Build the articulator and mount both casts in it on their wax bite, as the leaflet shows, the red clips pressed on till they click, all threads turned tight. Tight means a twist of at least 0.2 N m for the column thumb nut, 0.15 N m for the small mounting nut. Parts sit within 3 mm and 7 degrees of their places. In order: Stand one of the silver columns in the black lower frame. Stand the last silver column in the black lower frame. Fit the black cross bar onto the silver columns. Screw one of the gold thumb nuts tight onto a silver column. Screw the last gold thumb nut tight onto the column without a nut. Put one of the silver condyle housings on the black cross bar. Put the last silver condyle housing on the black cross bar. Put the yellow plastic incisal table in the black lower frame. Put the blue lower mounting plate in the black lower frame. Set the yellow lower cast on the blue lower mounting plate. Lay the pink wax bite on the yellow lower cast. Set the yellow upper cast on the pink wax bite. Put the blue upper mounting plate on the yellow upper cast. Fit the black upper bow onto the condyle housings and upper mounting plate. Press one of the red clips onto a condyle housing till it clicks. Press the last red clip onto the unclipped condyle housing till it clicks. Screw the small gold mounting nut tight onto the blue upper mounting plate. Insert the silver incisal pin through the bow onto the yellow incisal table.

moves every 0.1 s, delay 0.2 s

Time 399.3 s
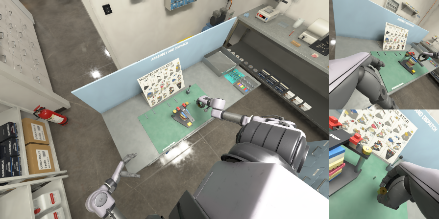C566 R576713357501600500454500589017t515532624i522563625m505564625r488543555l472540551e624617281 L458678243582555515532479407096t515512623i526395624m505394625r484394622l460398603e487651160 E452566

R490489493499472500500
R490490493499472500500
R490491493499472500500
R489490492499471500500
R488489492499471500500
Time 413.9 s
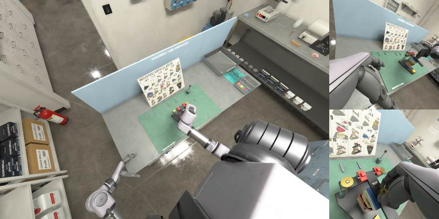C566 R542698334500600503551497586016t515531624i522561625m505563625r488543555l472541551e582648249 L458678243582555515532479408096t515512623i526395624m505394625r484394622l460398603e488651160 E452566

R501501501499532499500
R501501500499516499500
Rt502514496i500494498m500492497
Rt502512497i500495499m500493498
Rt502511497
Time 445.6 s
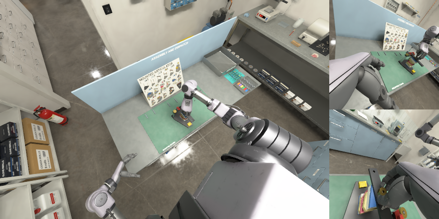C566 R543699335499600496487496401019t515530624i522563625m505562626r489540565l473538559e590635299 L458678243582555515532479407096t515512623i526395624m505394625r484394622l460398603e488651160 E452566

Rt502512497r500500497l500500498
Rt502513496i500494498l500500498
R500501500500506500500m500493497r500500497l500500498
R500501500500515500500l500500498
R501501500500532500500t502514496m500492497r500501497l500501498
R500501499500548500500t502516496i499493498l500501498
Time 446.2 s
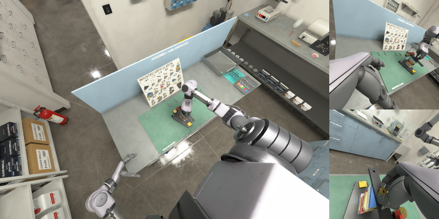C566 R543699335499600496485496401017t515530624i522563625m505562625r489540560l473538555e590635299 L458678243582555515532479407096t515512623i526395624m505394625r484394622l460398603e488651160 E452566

R500500498500559500500t502516495i499492498m500491497r500501498l500501498
R499499497500561501500r500501499l500501498
R499499497501557501500r500501499
R498498498501550501500r500501499l500501499
R496497497500545501500
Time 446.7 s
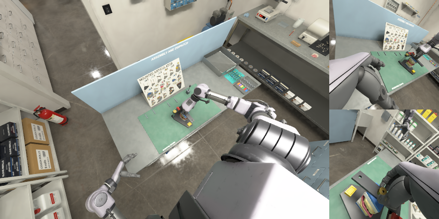C566 R543699334498600498424497435017t515530624i522563625m505562625r488541557l473539552e614617300 L458678243582555515532479407096t515512623i526395624m505394625r484394622l460398603e487651160 E452566

R497498498500544502500
R498499499501543502500
R500500501501543501500
R500501501501545501500
R501501501501547500500
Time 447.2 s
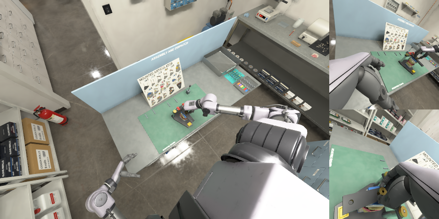C566 R542698334497600500401497516017t515530624i522562625m505561626r488542556l472540551e625612288 L458678243582555515532479407096t515512623i526395624m505394625r484394622l460398603e487651160 E452566

R501501500501551500500
R500501500502556499500
R499501499502560499500
R498501499501562499500
R499501500500563499500
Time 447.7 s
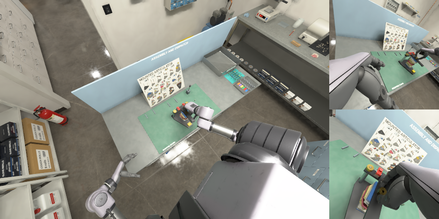C566 R543699334498600502455497589017t515530624i522563625m505561626r488542556l472540551e614632258 L458678243582555515532479408096t515512623i526395624m505394625r484394622l460398603e488651160 E452566

R499500500500562499500
R500500501500562499500
R500501501500563499500
R501501501500553498500
R501501501499538498500
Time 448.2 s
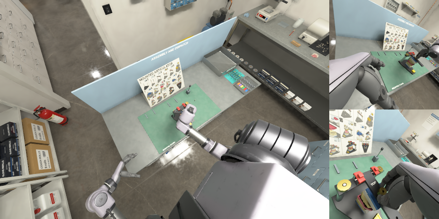C566 R543699334501600503550497587017t515530624i522563625m505561626r488542556l472540551e580649250 L458678243582555515532479408096t515512623i526395624m505394625r484394622l460398603e488651160 E452566

R501501500499522499500
R501501500499510499500
hold
hold
Rt501513496i500494498m500494497
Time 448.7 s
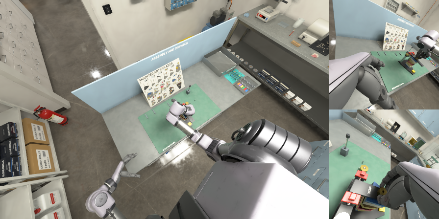C566 R543699335503600502594496534017t515530624i522562625m505561625r488542556l472540551e567652260 L458678243582555515532479408096t515512623i526395624m505394625r484394622l460398603e488651160 E452566

Rt500504499i500498499m500498499
Rt500499500i500501500m500501500
hold
Ri500501500m500501500
Rt501500500i500501500m500501500
Rt500498500i500503500m500503500
Rt500493500i501507500m500508500r500499503l500499502
Rt500489500i501510500m500511500r500499505l501498505
Rt500488500i501512500m500513500r500499506l501497506
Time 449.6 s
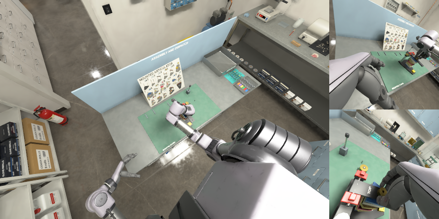C566 R543699335504600501594496534022t515527624i522564625m505563625r488542556l472540551e567652261 L458678243582555515532479407096t515512623i526395624m505394625r484394622l460398603e488651160 E452566

Rt500489500i501512500m500512500r500499506l500499505
Rt500489500i501511500m500512500r500499505l500500504
Ri501509500m500509500
hold
Rr500500501
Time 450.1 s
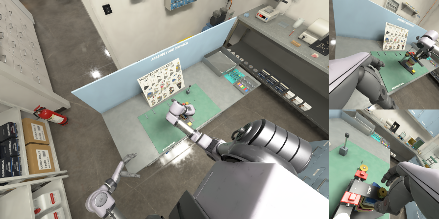C566 R543699335504600501594496534055t514511624i524581625m505581626r489541564l473538558e567652261 L458678243582555515532479407096t515512623i526395624m505394625r484394622l460398603e488651160 E452566

hold
hold
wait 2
R500499500499497502500
R500499499499494504500
R501499499499495503500
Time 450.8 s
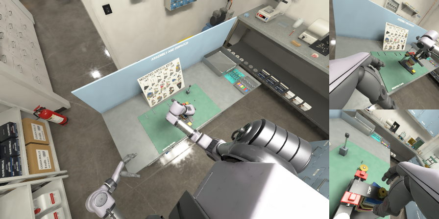C566 R543699335504600501594496534065t514507624i524586625m505586626r489540566l473538559e567652261 L458678243582555515532479407096t515512623i526395624m505394625r484394622l460398603e488651160 E452566

hold
hold
hold
hold
hold
R500505500
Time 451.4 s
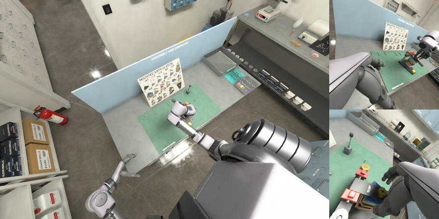C566 R543699335500600500592500539065t514507624i524586625m505586626r489540566l473538559e569651260 L458678243582555515532479407096t515512623i526395624m505394625r484394622l460398603e488651160 E452566

R500510500
R500512500
R500511500
R500508500
R500506500
R500503500
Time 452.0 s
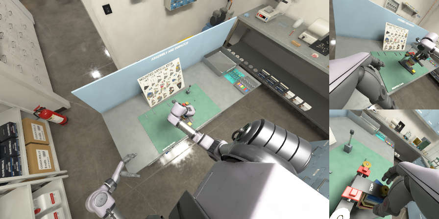C566 R543703335500600500592500539065t514507624i524586625m505586626r489540566l473538559e569651260 L458678243582555515532479407096t515512623i526395624m505394625r484394622l460398603e488651160 E452566

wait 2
Rt501503500i500498500m500498500
Rt501506500i499494500m500495500
Rt500509500i499491500m500491500
Rt500511500i499489500m500489500
Rt500504500i500495500m500495500
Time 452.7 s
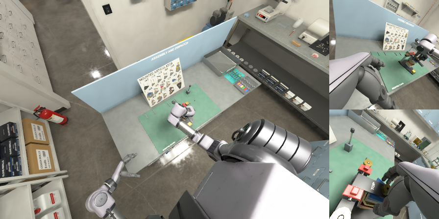C566 R543705335500600500592500539060t515509624i524584625m505584626r489540566l473538559e569651259 L458678243582555515532479407096t515512623i526395624m505394625r484394622l460398603e488651160 E452566

Rt500499500i500500501
Rt501505500i500497500m500499499r500500499
Rt501513498i500494499m500495498r500500497l500500498
Rt501518497i499491498m500493497
Rt501516497m500493498r500500497l500500497
Rt501517497i499489498m500491498r500500497
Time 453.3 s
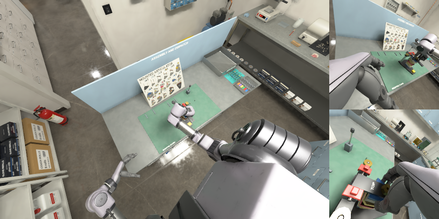C566 R543705335500600500592500539046t515515624i523577626m505575625r489540565l473538559e569651259 L458678243582555515532479407096t515512623i526395624m505394625r484394622l460398603e488651160 E452566

Rl500500498
Rr500500497l500500498
Rr500501497l500500498
R500500500500499500500
R500500500500494500500i499490499r500501497l500501498
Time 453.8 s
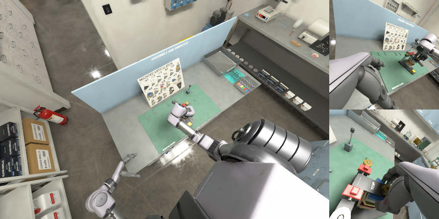C566 R543705335500600500592500539044t515516624i523577625m505574625r489540561l473538556e569651259 L458678243582555515532479407096t515512623i526395624m505394625r484394622l460398603e488651160 E452566

R500500500500489500500
R500500500500487500500
R500500500500486500500r500501499l500501498
R500500500500486500500
R500500499500487500500
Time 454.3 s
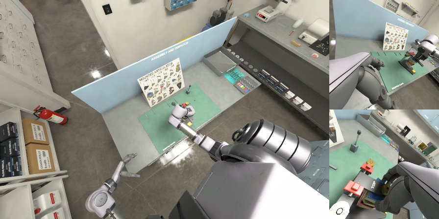C566 R543705335500600499586500551044t515516624i523577625m505574625r488542556l473539553e571651257 L458678243582555515532479407096t515512623i526395624m505394625r484394622l460398603e488651160 E452566

R500500499500491500500
hold
R500500500
hold
Rt501513498i499492499m500495499l500501500
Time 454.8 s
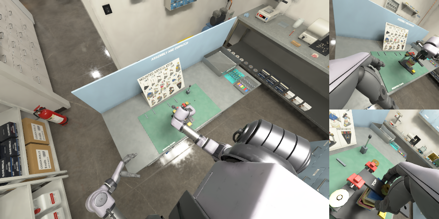C566 R543705334501600499576500565044t515516624i523577626m505574625r488543556l472540551e574650254 L458678243582555515532479407096t515512623i526395624m505394625r484394622l460398603e487651160 E452566

Rt500504500i500497500m500498500l500501500
Rt500499500i500501500m500501500l500499500
Rl500499500
Ri500501500m500501500
Rt500499500i500501500m500501500
Rt500497500i500503500m500503500
Rt500494500i501506500m500507500r500499503l500499502
Rt500496500i500504500r500498506l500499504
Rt500498500r500498508l501498505
Rl500499505
Rr500500504l500500505
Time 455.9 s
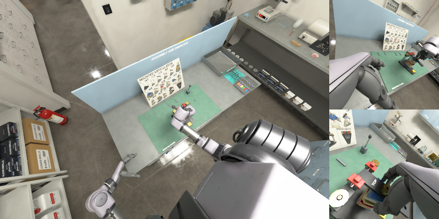C566 R543705334500600499576500565058t515510624i524583626m505582625r488541558l473538553e574650254 L458678243582555515532479407096t515512623i526395624m505394625r484394622l460398603e488651160 E452566

hold
Rr500500502l500500502
R500499500
R500496500
R500492500
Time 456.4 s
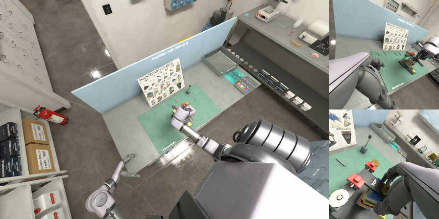C566 R543705334500600499576500565059t515510624i524583626m505583625r489540566l473538559e574650254 L458678243582555515532479407096t515512623i526395624m505394625r484394622l460398603e488651160 E452566

R500488500
R500486500
R500490500
hold
R500500500
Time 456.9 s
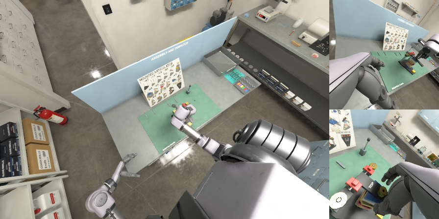C566 R543700334500600500576500565059t515510624i524583626m505583625r489540566l473537559e575650254 L458678243582555515532479407096t515512623i526395624m505394625r484394622l460398603e488651160 E452566

hold
R500500500500499500500t500502500i500499500m500499500
R500500500500492500500t500506500i500495500m500495500
R500499500501481500500t500509500i499492500m500492500
R500499499501463500500t500511500i499490500m500489500
R500499498501449500500t500503500i500499500m500499500
R500499497501441500500t501508499i500496499m500497499r500500498l500500499
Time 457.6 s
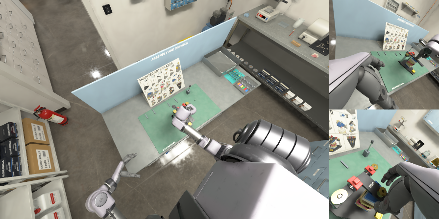C566 R543699335501600499571500571053t515513624i524581626m505580625r489540566l473537559e578650252 L458678243582555515532479407096t515512623i526395624m505394625r484394622l460398603e488651160 E452566

R500499498501439501500t500499500i500497500m500499500r500499500l500500501
R501499499501438501500t500503500m500496500l500500501
R502499500501440501500t500504500i500497500m500498500r500500501l500500499
R501499501500443502500t499500500i500499500m500500501l500500499
R501498502500446502500t500502500i500498500m500499500
